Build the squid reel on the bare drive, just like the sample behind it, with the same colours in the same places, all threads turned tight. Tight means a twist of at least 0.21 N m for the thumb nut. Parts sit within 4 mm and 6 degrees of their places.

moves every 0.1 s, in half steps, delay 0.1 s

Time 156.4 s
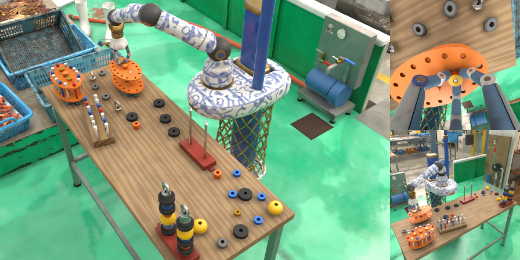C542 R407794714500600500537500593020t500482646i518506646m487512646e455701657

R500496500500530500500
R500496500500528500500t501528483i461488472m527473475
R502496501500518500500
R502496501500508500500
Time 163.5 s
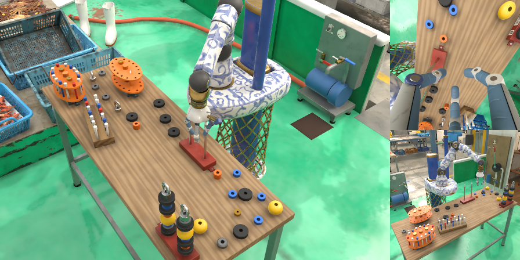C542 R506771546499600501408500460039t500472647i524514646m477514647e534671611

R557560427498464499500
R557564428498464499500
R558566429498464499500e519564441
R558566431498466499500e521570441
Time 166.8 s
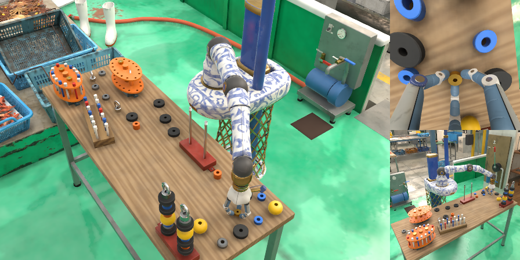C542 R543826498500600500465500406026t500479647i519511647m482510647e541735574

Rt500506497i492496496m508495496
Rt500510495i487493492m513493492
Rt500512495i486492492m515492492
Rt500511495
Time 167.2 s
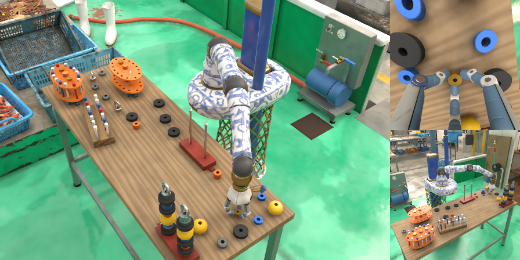C542 R543826498500600500465500406023t500480647i517510647m483509647e541735574

hold
hold
R500480500i488492493
R498458504
R487432514500496500500
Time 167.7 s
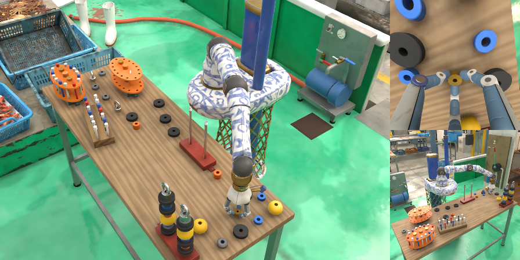C542 R543825498500600500465500406022t500481646i517510646m483509647e541734574

R475416528500492500500
R460414548500490500500
R449422563502488501500
R444428570502486501500
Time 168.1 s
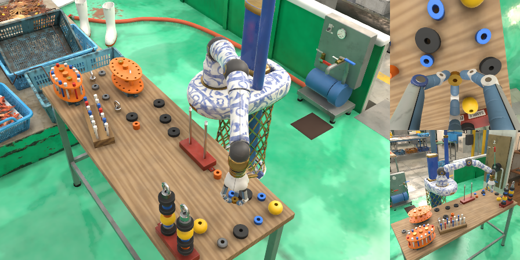C542 R538809504500600499470500405022t500481646i517510646m484509647e540715578

R443428572502484501500e483400551
R443428572502484501500
R443428572502486501500
R442428571502486501500
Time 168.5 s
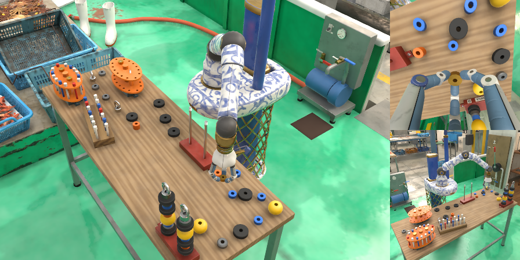C542 R527795518500600499480499402022t500481646i517510646m484509647e536693589

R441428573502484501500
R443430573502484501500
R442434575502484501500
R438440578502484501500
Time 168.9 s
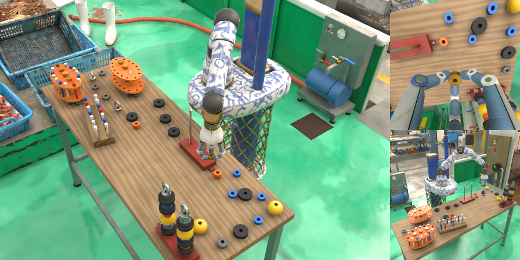C542 R515780533500600499491499400022t500481646i517510646m484509647e530678603

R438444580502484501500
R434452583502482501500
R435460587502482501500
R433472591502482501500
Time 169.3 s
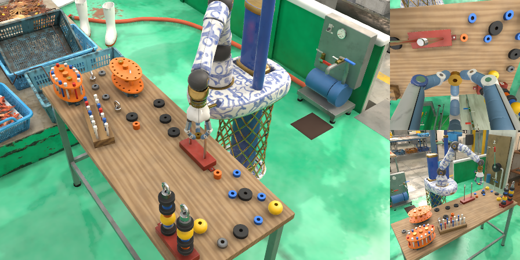C542 R503769550500600499503499400022t500481646i517509646m484509647e525667618

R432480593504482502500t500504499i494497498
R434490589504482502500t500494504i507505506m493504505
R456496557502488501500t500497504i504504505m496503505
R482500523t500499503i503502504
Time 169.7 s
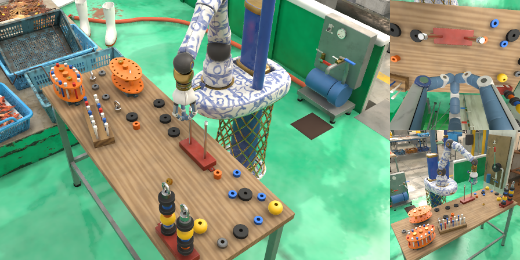C542 R490765569500600499516499401001t500490643i508504642m493503642e521662632

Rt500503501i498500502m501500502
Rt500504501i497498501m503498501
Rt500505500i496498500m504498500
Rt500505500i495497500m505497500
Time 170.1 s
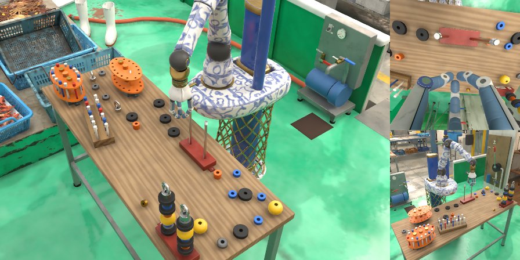C542 R487765572500600500518500402006t500489647i510506647m491505647e521661633

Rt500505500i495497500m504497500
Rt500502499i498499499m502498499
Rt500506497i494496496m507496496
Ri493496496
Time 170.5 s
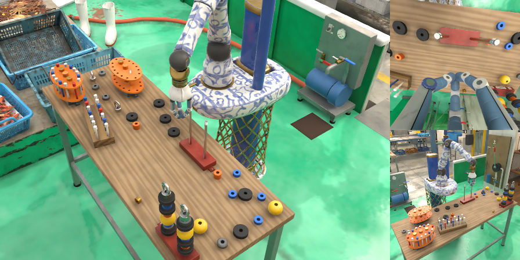C542 R487765572500600500518500402000t500493648i507504648m493504648e521661633

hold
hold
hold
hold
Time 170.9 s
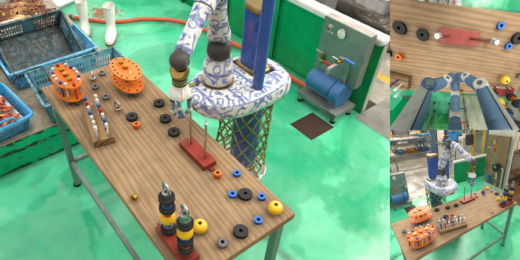C542 R487765572500600500518500402000t500493647i507504647m494504647e521661633

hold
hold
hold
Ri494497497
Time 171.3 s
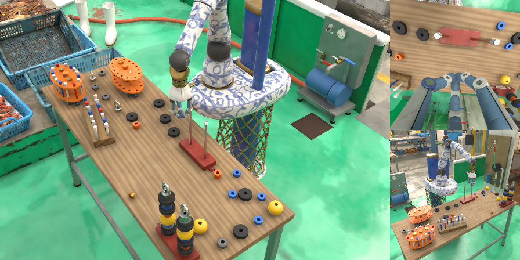C542 R487765572500600500518500402000t500493647i507504647m494504647e521661633

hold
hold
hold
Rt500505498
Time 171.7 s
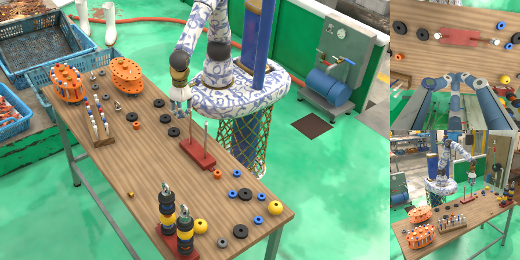C542 R487765572500600500518500402000t500493647i507504647m494504647e521661633

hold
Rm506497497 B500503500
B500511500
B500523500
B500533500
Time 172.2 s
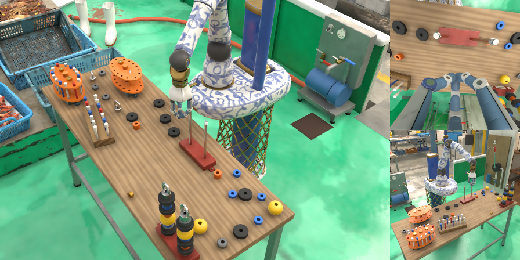C542 R488765571500600500518500402000t500493647i507504647m494504647e522661632

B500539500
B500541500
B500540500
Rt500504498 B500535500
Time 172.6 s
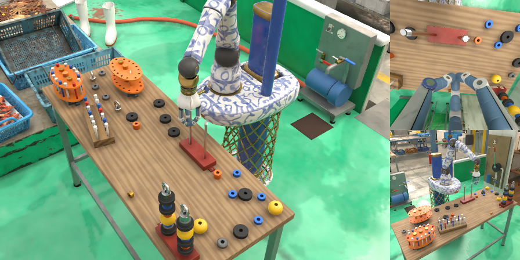C542 R497765558500600500518500402000t500493647i507504647m494504648e531661619

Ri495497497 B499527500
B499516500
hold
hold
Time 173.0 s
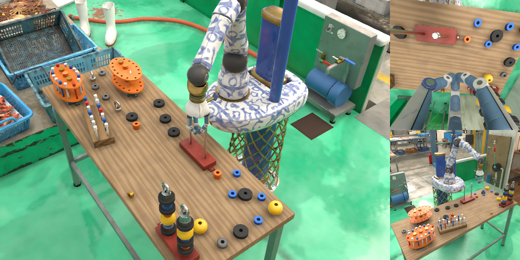C542 R504765548500600500518500402000t500493647i507504647m494504648e538661610

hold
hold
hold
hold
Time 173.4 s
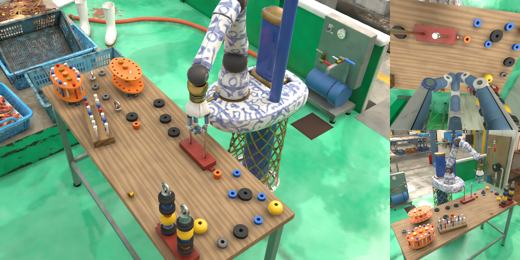C542 R504765549500600500518500402000t500493647i507504647m494504648e538661610

R487508495500510500500m505497497
R472518488500522500500t500499498i499499498m501500498
R460528483500532500500t500488499i508505499m491506499
R454532480500536500500t500480500i516509500m483510500
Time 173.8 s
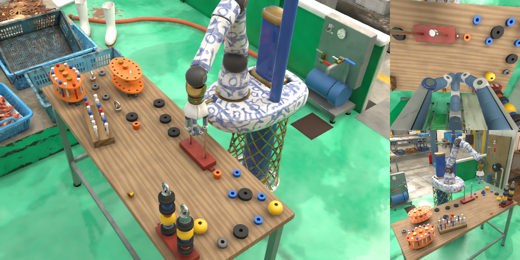C542 R501766547500600500511500401000t500493647i507504647m494504647e536662607

R453532478500538500500t500481500i516510500m483510500
R453532478500538500500
R452532480499538502500i506503500
R452532480499538502500t500499500m498501500
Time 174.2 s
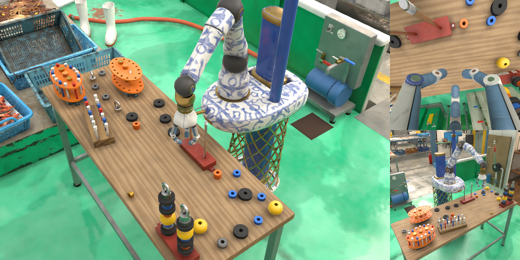C542 R492773543500600501484501401036t500473646i522513646m478514647e532667597

R453532478499540502500i501500500m499500500
R453532478497540501500t500501500m500499500
R455532479497538501500
R454532480500538500500
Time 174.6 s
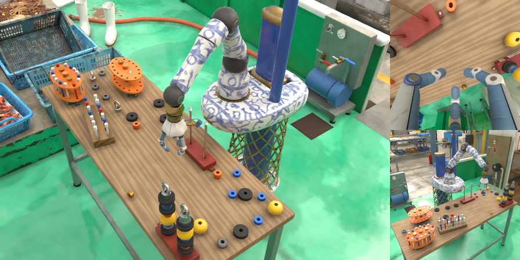C542 R482780538500600501457500410040t500472646i524514646m476515647e527673588

R452534480500538500500
R453534478499538502500
R454532480499538502500
R454530480497538501500
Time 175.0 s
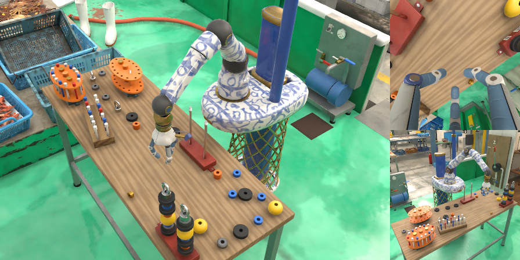C542 R472787534500600501434501425039t500472646i524514646m476514646e522681580

R452532480498538499500
R453532478500538500500
R453534478499538502500
R455532479499538502500
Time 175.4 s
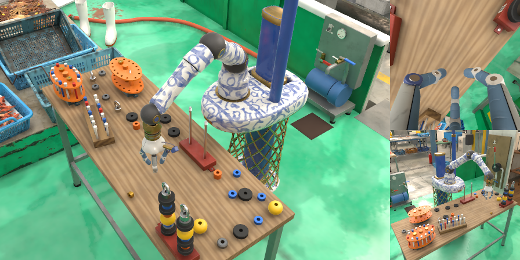C542 R462794529501600501415501447039t500472646i524514646m476514646e516691574

R454532480497538501500
R454532480497538501500e476556475
R454532480499538502500
R456532477500536500500
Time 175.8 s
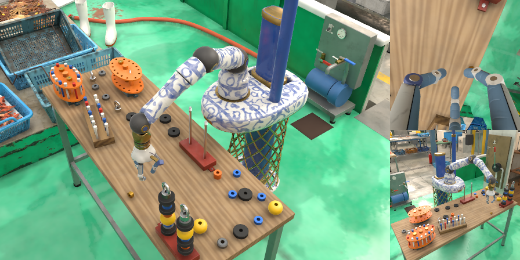C542 R452800525500600500404500472039t500472646i524514646m476514646e510702569

R453534478500538500500
R452534480497538501500
R454536480497538501500
R457538479497536501500
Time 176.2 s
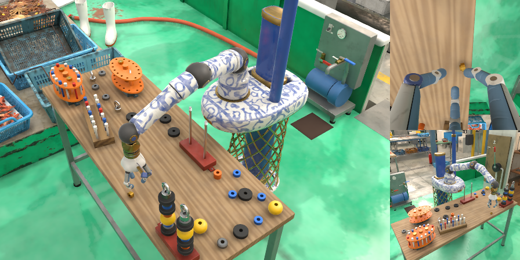C542 R443807521500600501400500500039t500472646i524514646m476514646e503717566

R468540484500528500500
R481536490500516500500
R491522496499508502500
R494508498
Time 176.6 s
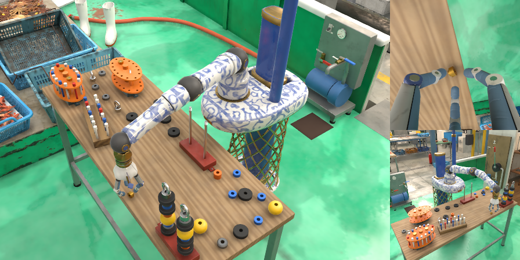C542 R436815517501600501402500520039t500472646i524514646m476514646e496732567

hold
R500500500
hold
hold
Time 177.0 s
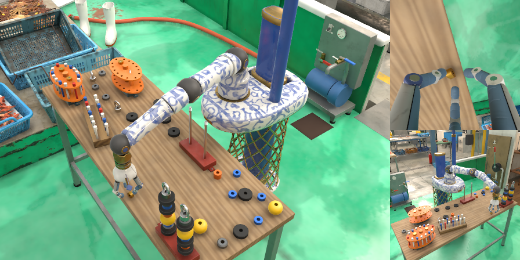C542 R435816517500600501402500521039t500472646i524514646m476514646e495733567

R499512502
R498526504
R498534504
R499532502
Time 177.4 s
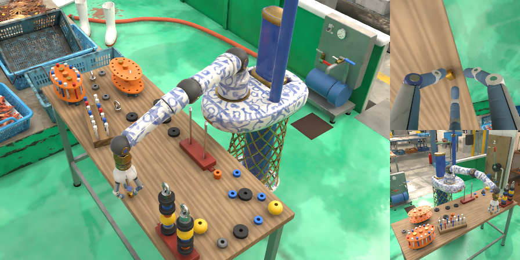C542 R435819517500600501402500521039t500472646i524514646m476514646e495734567

R499530502
R499524502
R499514502
R500504500
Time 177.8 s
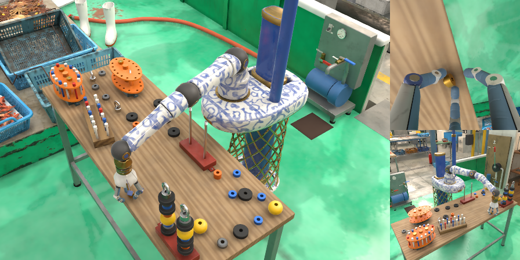C542 R435825518500600501402500521039t500472646i524514646m476514646e494739567

hold
Rt500502500i498499500m502499500
Rt500508500i493496500m507496500
Rt500501500i498499500m502499500
Rt500504499i494496498m506496498
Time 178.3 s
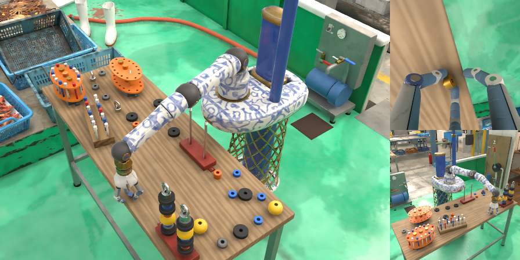C542 R435826518500600501402500521035t500475646i522513647m478513647e494739567

Rt500507497i491495495m510494495
Ri490494495m510493495
Rt500508497
Rt500508497i496498499
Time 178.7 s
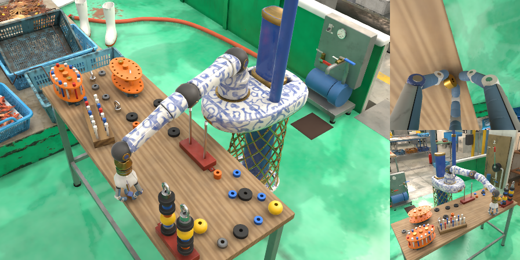C542 R435826518500600501402500521023t500478646i513508643m483512645e494739567

Rm506492497
Rm506491497
hold
R500498500
